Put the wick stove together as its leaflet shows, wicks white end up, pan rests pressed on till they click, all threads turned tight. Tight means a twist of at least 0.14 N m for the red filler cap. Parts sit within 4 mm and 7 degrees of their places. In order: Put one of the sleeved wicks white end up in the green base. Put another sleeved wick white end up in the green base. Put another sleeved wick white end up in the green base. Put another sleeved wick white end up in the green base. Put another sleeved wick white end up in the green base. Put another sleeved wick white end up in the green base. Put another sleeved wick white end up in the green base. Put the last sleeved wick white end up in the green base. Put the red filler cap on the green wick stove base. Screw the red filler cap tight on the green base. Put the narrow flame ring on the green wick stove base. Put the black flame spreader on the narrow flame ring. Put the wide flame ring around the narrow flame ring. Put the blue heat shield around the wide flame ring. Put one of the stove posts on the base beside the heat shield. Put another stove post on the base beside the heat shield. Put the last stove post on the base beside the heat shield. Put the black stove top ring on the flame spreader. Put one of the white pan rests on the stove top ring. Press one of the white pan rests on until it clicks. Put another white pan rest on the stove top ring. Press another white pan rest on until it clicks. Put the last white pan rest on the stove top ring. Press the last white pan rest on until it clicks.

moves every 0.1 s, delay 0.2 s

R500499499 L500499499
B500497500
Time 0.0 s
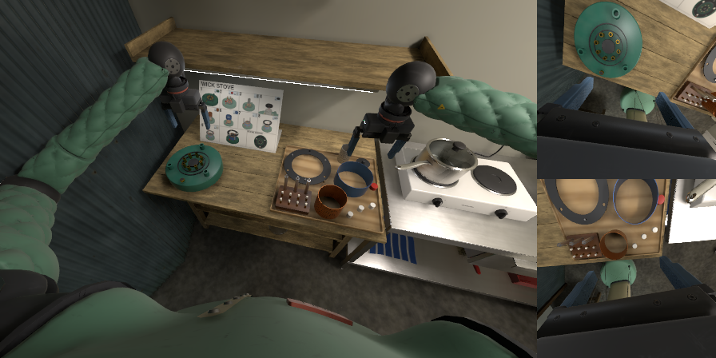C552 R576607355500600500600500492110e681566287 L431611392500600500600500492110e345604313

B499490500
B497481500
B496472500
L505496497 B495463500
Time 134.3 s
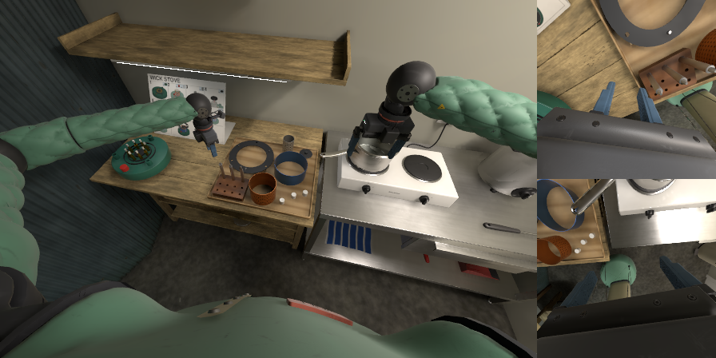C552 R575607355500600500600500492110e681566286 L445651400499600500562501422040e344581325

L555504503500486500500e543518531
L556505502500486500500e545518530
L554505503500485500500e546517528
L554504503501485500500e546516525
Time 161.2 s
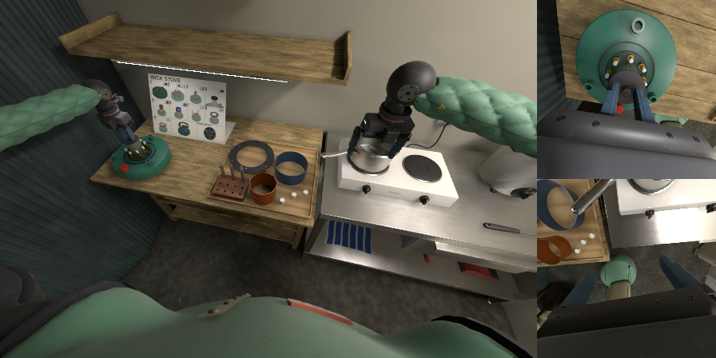C552 R576606355500600500600500492110e681566286 L344647418500600500598500478026e321568294

L522467491
L535470487
L546479483
L551490481e504501508
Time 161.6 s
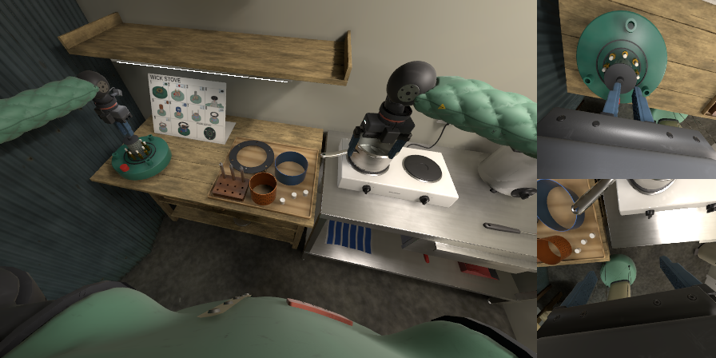C552 R576606355500600500600500492110e682566286 L353636414500600500598500478022e319565292

L553497481
L554502481
L553504481
L553505481
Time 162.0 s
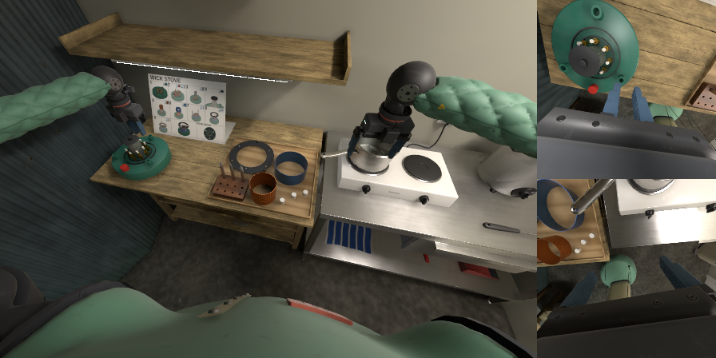C552 R576607355500600500600500492110e681566287 L372634408500600500598500478022e319566293

L552504481
L554504480e512510519
L552504481e513510520
L553504481e515512522
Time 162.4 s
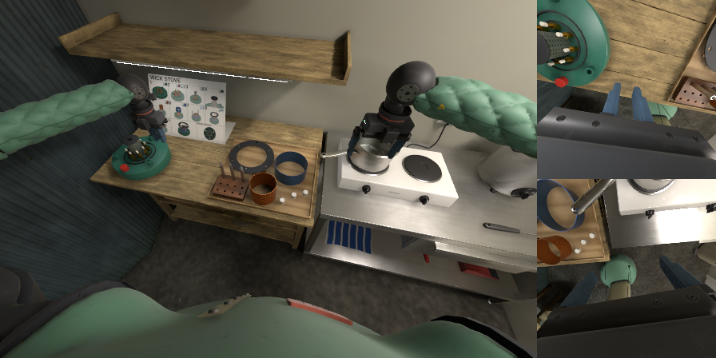C552 R576607355500600500600500492110e681566287 L398637399500600500598500478022e322569298

L553505481
L552504481
L553505480
L553505480
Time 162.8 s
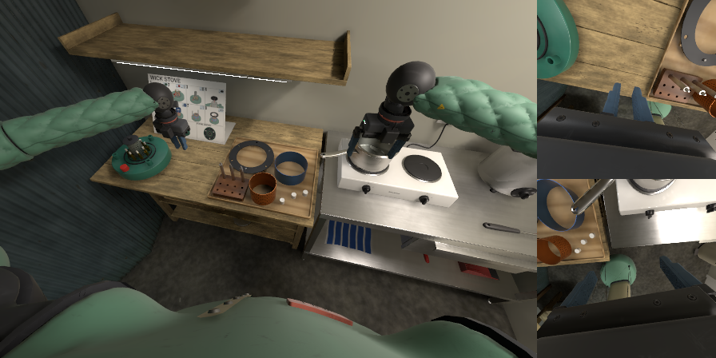C552 R576607355500600500600500492110e681566287 L420640392500600500598500478022e328574306

L553505480e525516528
L553504481e527515529
L552504481e529517529
L553506480e532520529
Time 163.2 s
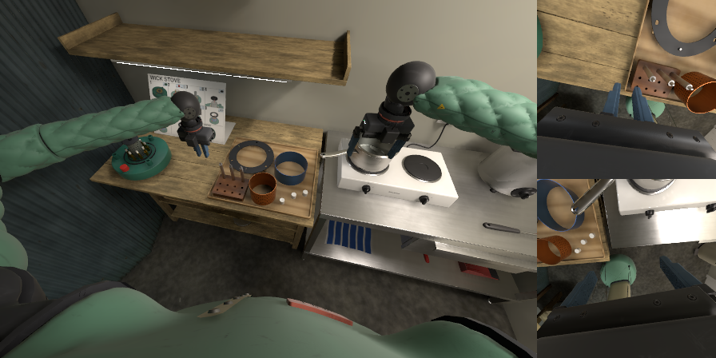C552 R575607355500600500600500492110e681566287 L440642385500600500598500478022e336581316

L552508481e534521528
L551511482e535522526
L549516481e536523524
L540522484
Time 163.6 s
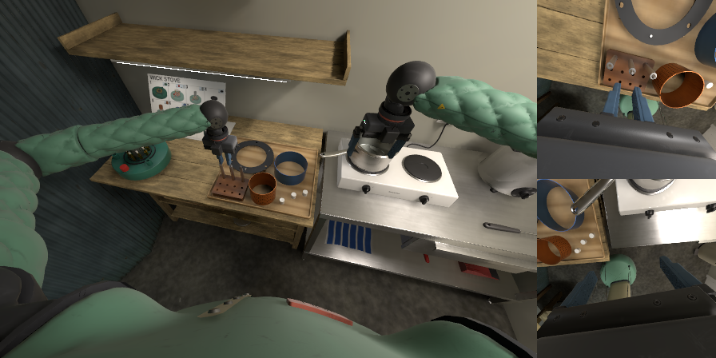C552 R575607355500600500600500492110e680566287 L463646377500600500598500478022e349589327

L531526488
L517523493
L506516497
L500507498
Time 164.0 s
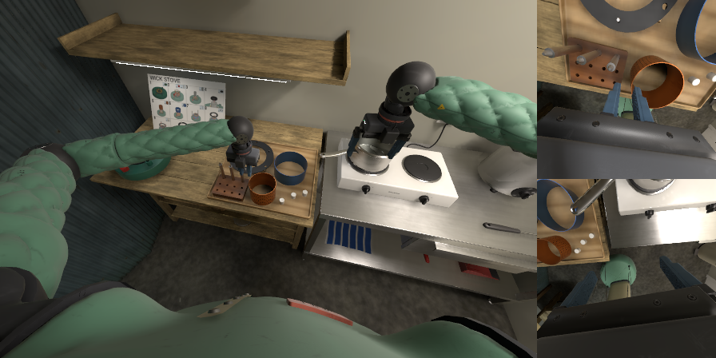C552 R575607355500600500600500492110e680566286 L479656371500600500598500478022e359598332

L499501499
hold
L499499499
hold
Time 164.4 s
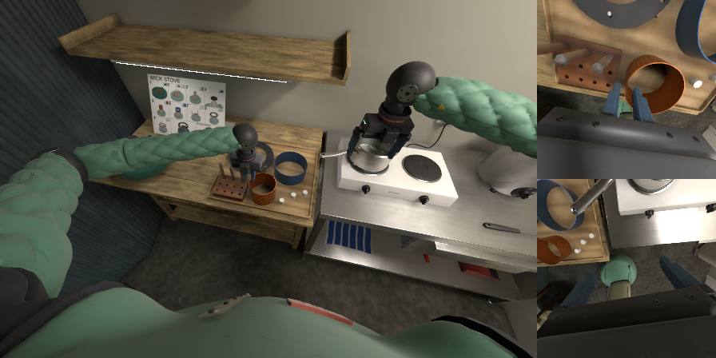C552 R575607355500600500600500492110e680566287 L480659371500600500598500478022e360599332

hold
L498499499
L497500499
L497500499
L498499499
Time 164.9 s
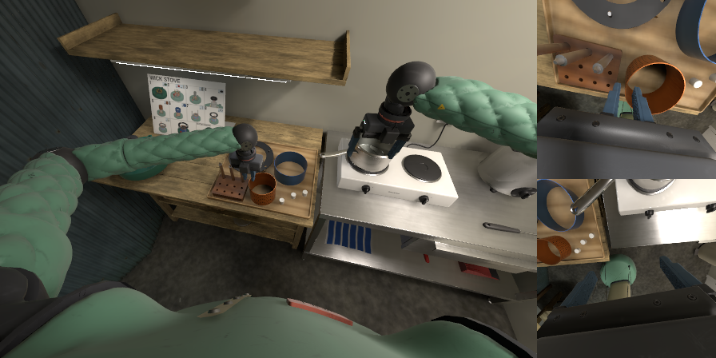C552 R575607355500600500600500492110e680566286 L479659371500600500598500478022e359599331

hold
hold
L499502499
L499506499
L500512499
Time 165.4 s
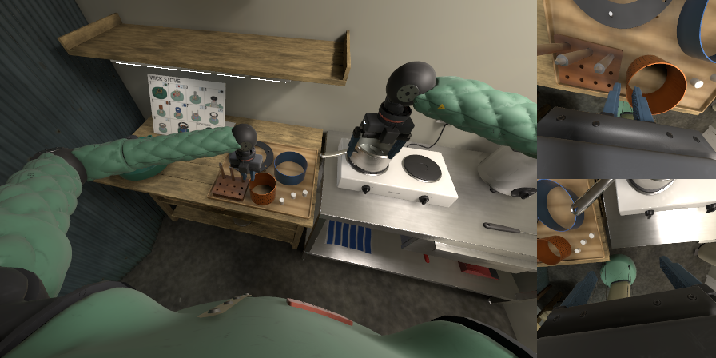C552 R575607355500600500600500492110e680566287 L479660371500600500598500478022e359599331

L500516499
L500514499
L499508499
L499503499
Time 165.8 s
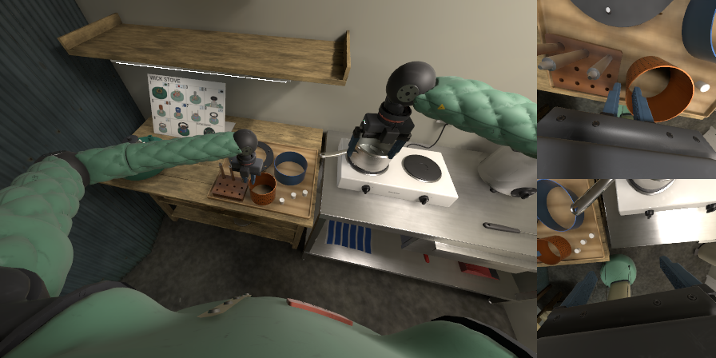C552 R575607355500600500600500492110e680566286 L479666371500600500598500478022e360602330

hold
hold
L499499499500500500478
hold
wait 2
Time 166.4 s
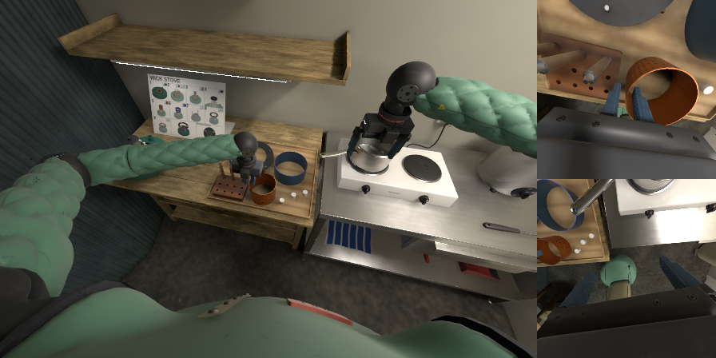C552 R575607355500600500600500492110e680566287 L479667371500600500598500478022e360602330

hold
hold
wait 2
L499492499
L499484499
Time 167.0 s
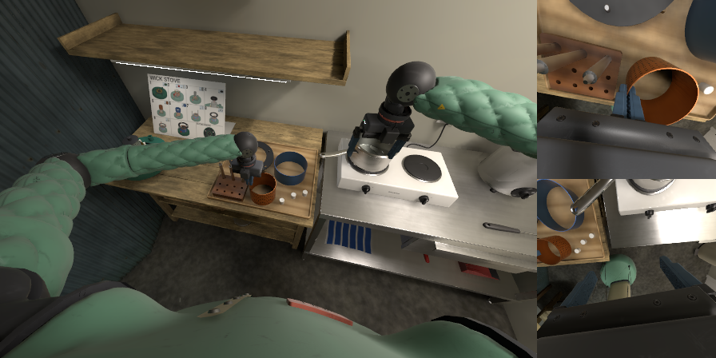C552 R575607355500600500600500492110e680566287 L479667371500600500598500478003e360602330

L499470500e500486508
L498457500
L495448500
L491446501
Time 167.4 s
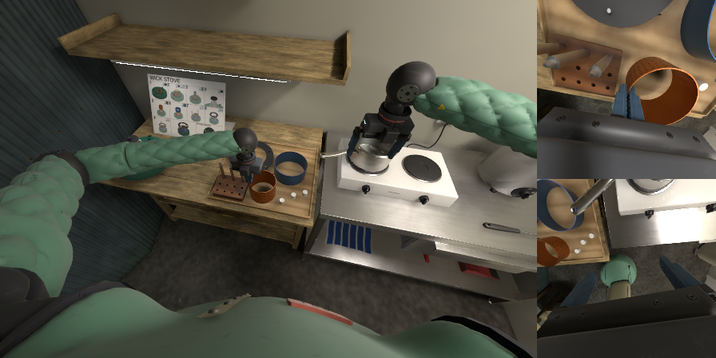C552 R575607355500600500600500492110e680566286 L479658371500600500598500478003e359597332

L484445504
L476449506
L468455509e479473493
L462461512
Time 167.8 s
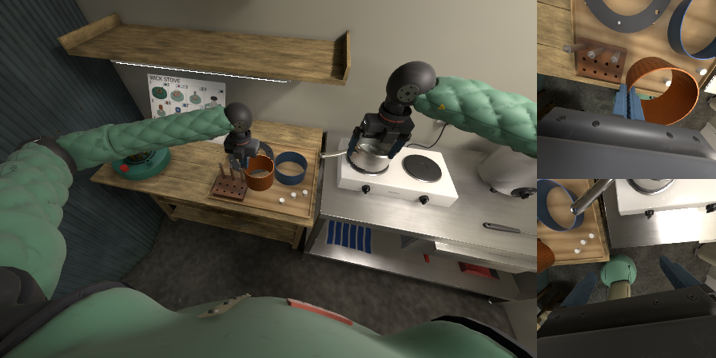C552 R575607355500600500600500492110e680566286 L474636373500600500598500478003e353587332

L456469514
L452476515
L449480516
L449483516
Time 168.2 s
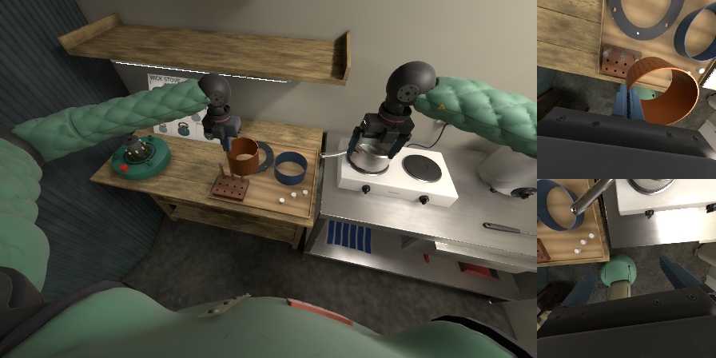C552 R575607355500600500600500492110e680566286 L457621378500600500598500478003e341576324

L448487516e478485477
L448488516e479485477
L448490517e482487479
L449492517
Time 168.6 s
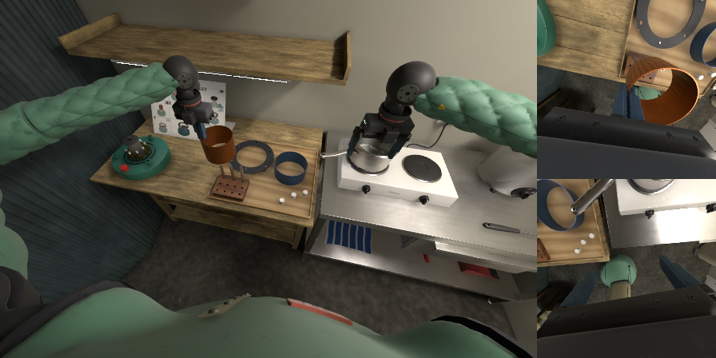C552 R575607355500600500600500492110e681566287 L435615386500600500598500478003e330569312

L448494517
L448496517
L448498516
L447498517
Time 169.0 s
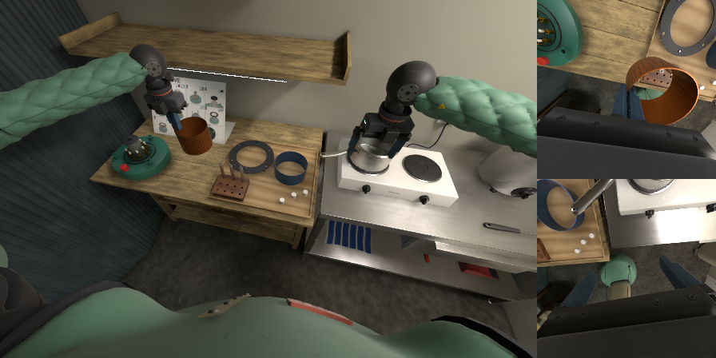C552 R576606355500600500600500492110e681566287 L410612394500600500598500478003e323565302

L448497517
L447497517e494494490
L449498516e496495493
L448498516e498496497
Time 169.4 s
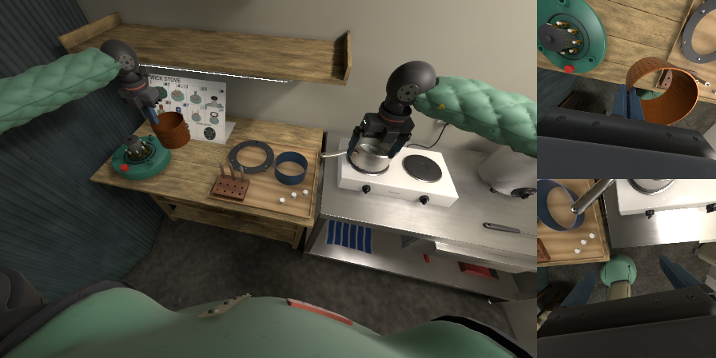C552 R576606355500600500600500492110e681566287 L390612401500600500598500478003e319562294

L450498516
L448497517
L450499517
L448502517
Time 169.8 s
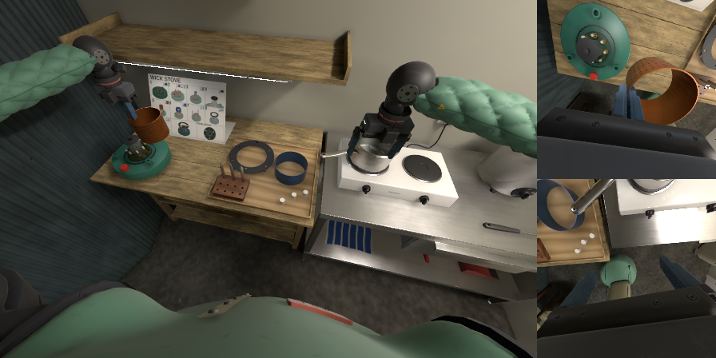C552 R576606355500600500600500492110e681566287 L367612408500600499598500478003e317560291

L451508516
L454516515
L461527513
L467537510e508511513
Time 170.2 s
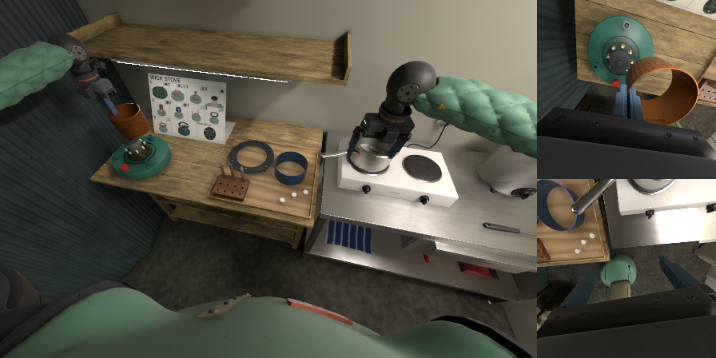C552 R576606355500600500600500492110e681566287 L344615416500600500598500478003e318561291

L477546507e509513514
L488548505
L496550502
L500544500
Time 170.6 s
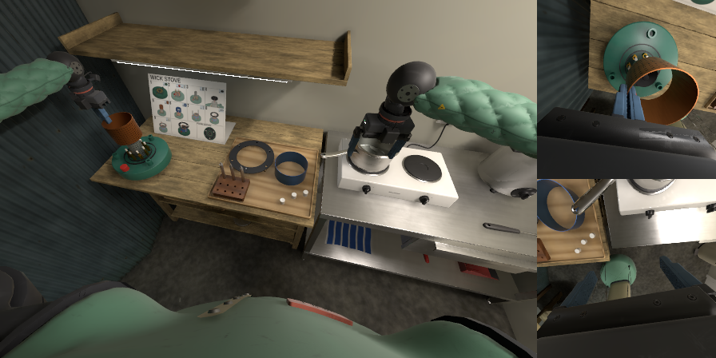C552 R576607355500600500600500492110e682566286 L331633420500600500598500478003e320566294

L502532499
L502519498
L501506498
hold
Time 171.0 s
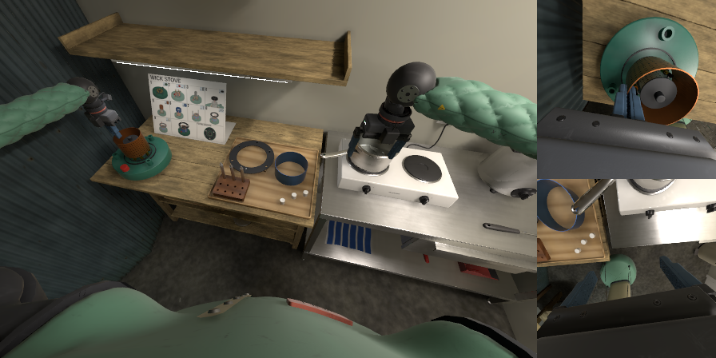C552 R576607355500600500600500492110e682566286 L330651420500600500598500478003e322571295

hold
hold
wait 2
L502497499
L503497499
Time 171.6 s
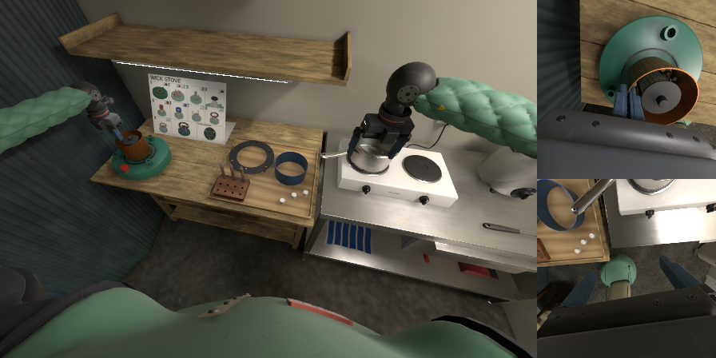C552 R576607355500600500600500492110e682566286 L330652420500600500598500478003e322571296

L503497499
hold
hold
L501499498500500499500
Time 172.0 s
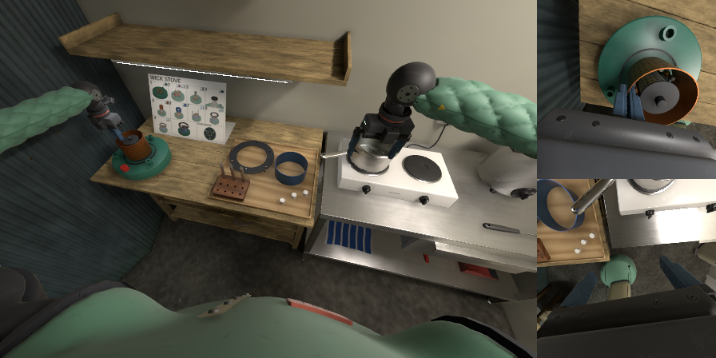C552 R576607355500600500600500492110e681566286 L331652421500600500598500478003e322571296

L501501498
L501504498
L501506499
L501503499
hold
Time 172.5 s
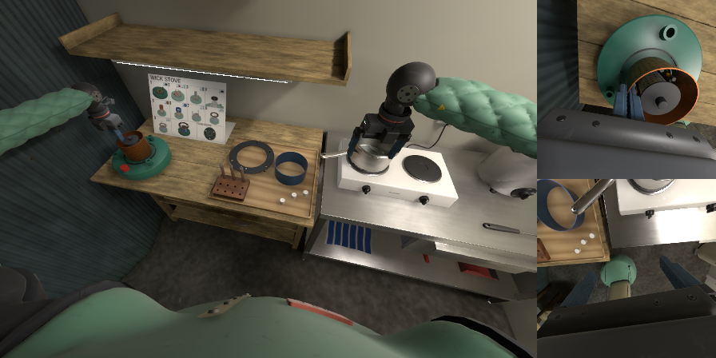C552 R576607355500600500600500492110e682566286 L331654420501600500598499478003e322572296

hold
L501497499500500500510
hold
L501498499
hold
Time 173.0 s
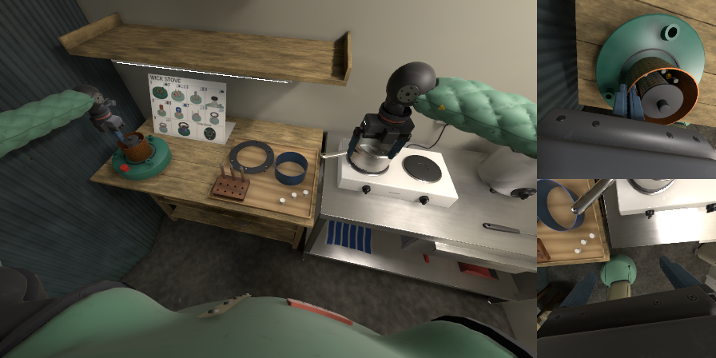C552 R576607355500600500600500492110e682566286 L331655420500600500598499478004e322572296

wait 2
L501491498
L502483498
L507470498e501493506
L514461498500500500509e500488504
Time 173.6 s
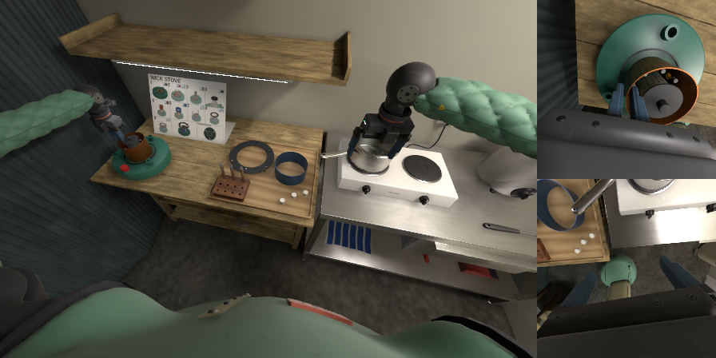C552 R576607355500600500600500492110e681566286 L331653420501600500598499478013e322571295

L525459496e501491505
L538463495
L547474494
L552484493
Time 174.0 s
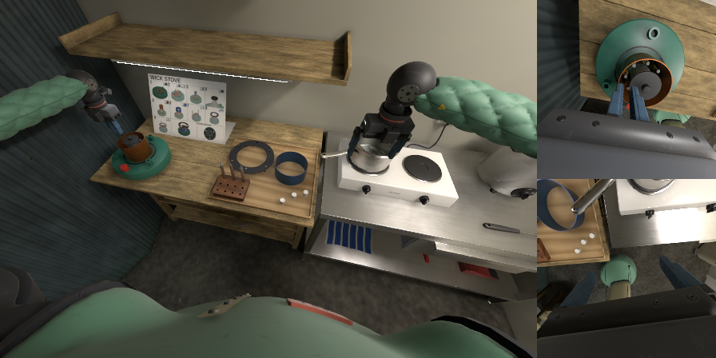C552 R576607355500600500600500492110e682566286 L341636419501600500598499478022e320566295

L554493493
L556498493
L556501493e511507518
L556502493
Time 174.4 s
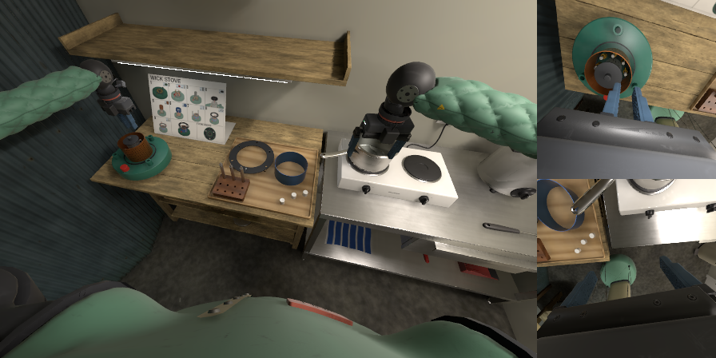C552 R576607355500600500600500492110e681566287 L364633417500600500598500478022e322568297

L556503493
L556504493
L554506493
L555508493e519513525
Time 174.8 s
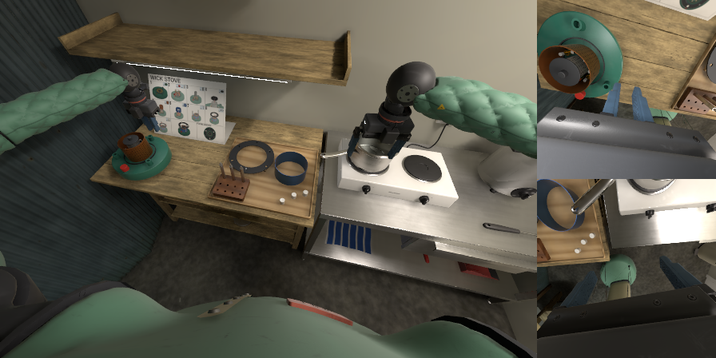C552 R576607355500600500600500492110e681566287 L384634415500600500598500478022e326571304

L554509493e520513525
L553509493e522514526
L554511493
L553511494
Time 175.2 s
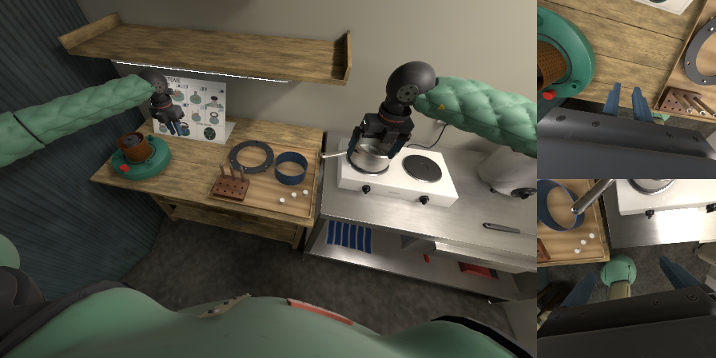C552 R576607355500600500600500492110e681566286 L411639412500600500598499478022e333576312

L554512493
L553512493
L553512493e531516527
L552511493501500500500e532514527
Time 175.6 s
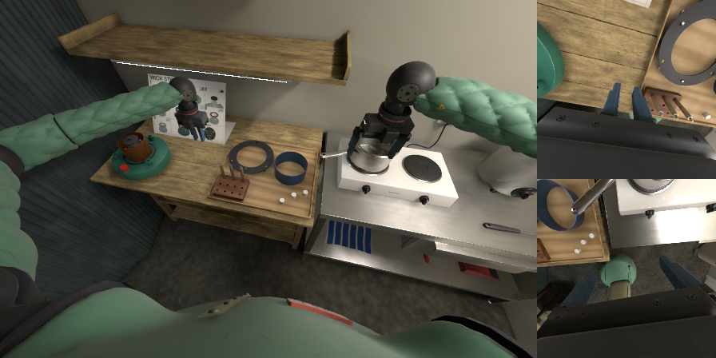C552 R575607355500600500600500492110e681566286 L434645410500600500598499478022e342583322

L553511493
L553512493
L553512493
L553511493
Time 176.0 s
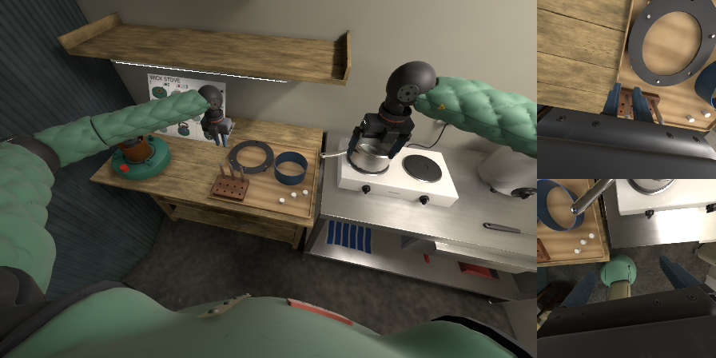C552 R575607354500600500600500492110e681566286 L454650408500600500598500478022e355589332

L553511493500500500500e542515524
L552512494e543513523
L553512493e545515521
L552511493e546516519
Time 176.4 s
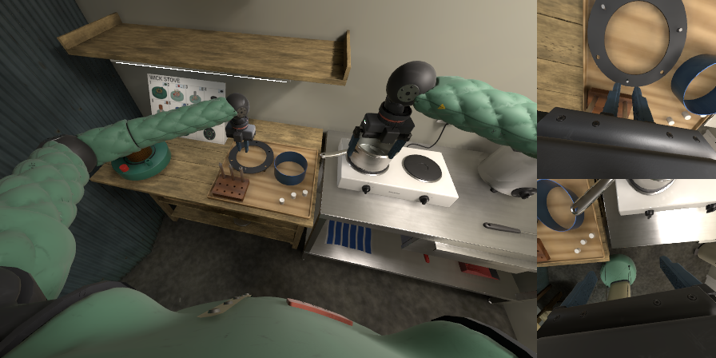C552 R575607354500600500600500492110e680566286 L477655406500600500598500478022e370595341

L549511494e544514517
L542510494
L530506495
L518502497
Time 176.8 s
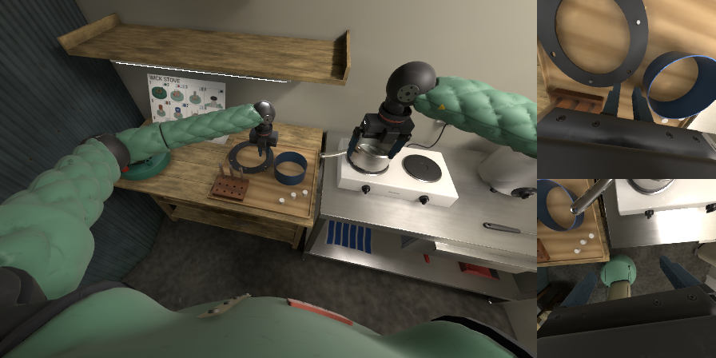C552 R575607354500600500600500492110e680566286 L499661403500600500598500478022e387601348

L508501498
hold
hold
hold
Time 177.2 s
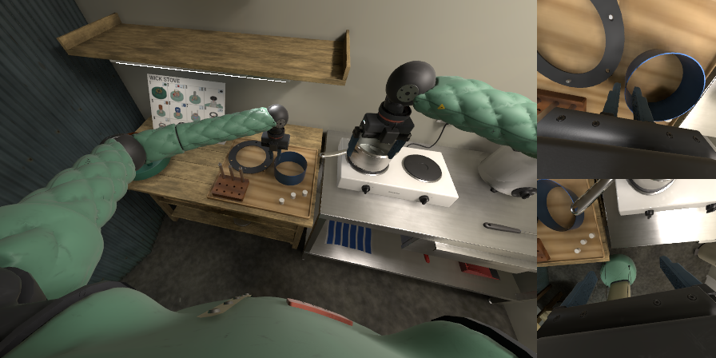C552 R575607354500600500600500492110e680566286 L506663403500600500598500478022e391602349

hold
hold
L498499499
L497499499
hold
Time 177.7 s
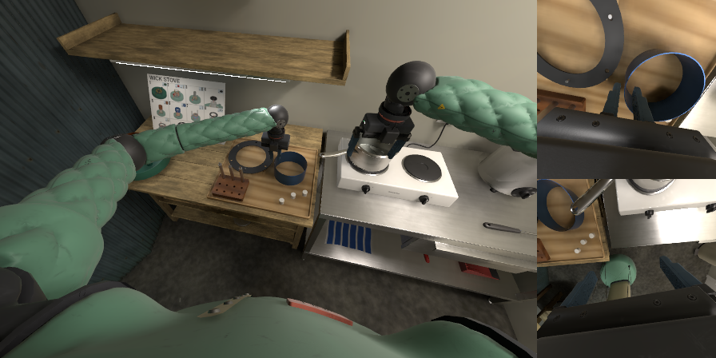C552 R575607354500600500600500492110e680566286 L506663403500600500598500478022e391602349

hold
hold
L499504500
L499510500
L499512499
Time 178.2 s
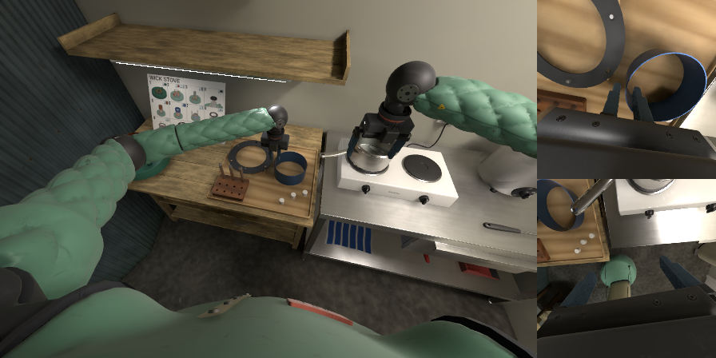C552 R575607354500600500600500492110e680566286 L505663403500600500598500478022e391603349

L499511499
L499506500
hold
hold
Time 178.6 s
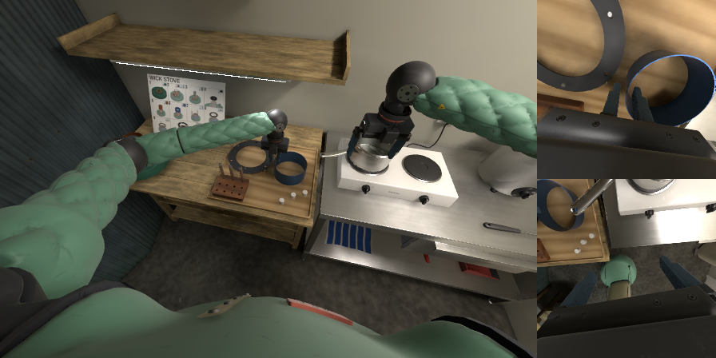C552 R575607354500600500600500492110e680566286 L505669403500600500598500478022e391605348

L499498499500500500478
hold
hold
hold
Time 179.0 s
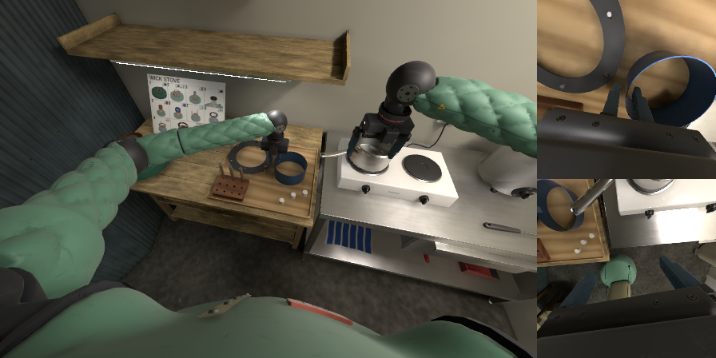C552 R575607354500600500600500492110e680566286 L505669403500600500598500478003e391605348

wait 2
L499492499
L499484499
L500469498
L499457497e500483508
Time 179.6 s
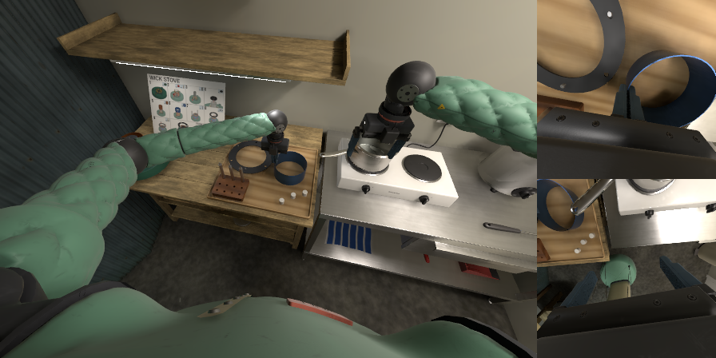C552 R575607354500600500600500492110e680566286 L505667403500600500598500478003e391604348

L498448494e498478509
L497446489e497480508
L492455479e491487502
L484466472e483491496
